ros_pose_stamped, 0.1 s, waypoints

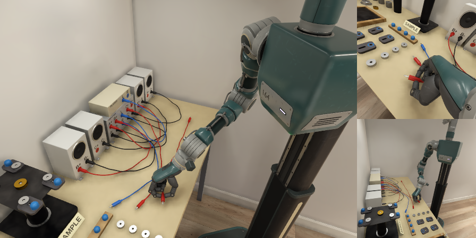R 371 -72 19, 10 38 -92, 97 -23 1, 2, tips 18 34 105, 19 57 107, 7 44 71, -10 40 63, -21 39 57. Base. Camera 475 440 776, -22 -77 -60, -97 25 4
pose: {position: {x: 0.3711, y: -0.0724, z: 0.0194}, orientation: {x: -0.767, y: -0.609, z: -0.160, w: 0.123}}
gripper: {position: 0.0015}
thumb: {thumb_x: 0.0178, thumb_y: 0.0340, thumb_z: 0.1053}
index: {index_x: 0.0186, index_y: 0.0572, index_z: 0.1067}
middle: {middle_x: 0.0067, middle_y: 0.0440, middle_z: 0.0709}
ring: {ring_x: -0.0095, ring_y: 0.0400, ring_z: 0.0628}
little: {little_x: -0.0209, little_y: 0.0390, little_z: 0.0565}
base: {forward: 0.0000, left: 0.0000, turn_left: 0.000}

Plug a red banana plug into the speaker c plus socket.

pose: {position: {x: 0.4113, y: -0.1307, z: 0.0547}, orientation: {x: -0.881, y: -0.428, z: -0.187, w: 0.076}}
gripper: {position: 0.0000}
thumb: {thumb_x: 0.0179, thumb_y: 0.0364, thumb_z: 0.1046}
index: {index_x: 0.0184, index_y: 0.0533, index_z: 0.1056}
middle: {middle_x: 0.0068, middle_y: 0.0441, middle_z: 0.0642}
ring: {ring_x: -0.0104, ring_y: 0.0409, ring_z: 0.0575}
little: {little_x: -0.0206, little_y: 0.0398, little_z: 0.0527}
base: {forward: 0.0000, left: -0.0001, turn_left: 0.000}
